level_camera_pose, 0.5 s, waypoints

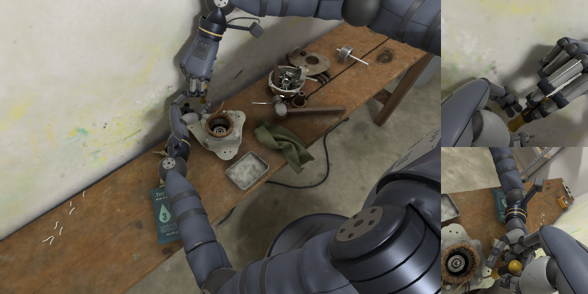R -66 590 554, -11 99 10, -45 4 -89, 15, tips 15 32 124, 24 62 126, 7 61 125, -10 42 57, -22 41 51. L -73 636 554, 70 6 71, 70 14 -70, 29, tips 15 -25 125, 24 -68 125, 7 -69 126, -10 -42 64, -21 -39 58. Base. Camera 783, -3 85 53, 100 3 0
R484648389489599510455504411015t500500500i500500500m500500500r500500500l500500500 L482659388570506571570514430029t500500500i500500500m500500500r500500500l500500500 B500500500

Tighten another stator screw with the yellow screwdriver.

R484648388489599510424498435001t500507498i500496499m499496499r500501499 Li500501500r500500501l500500501
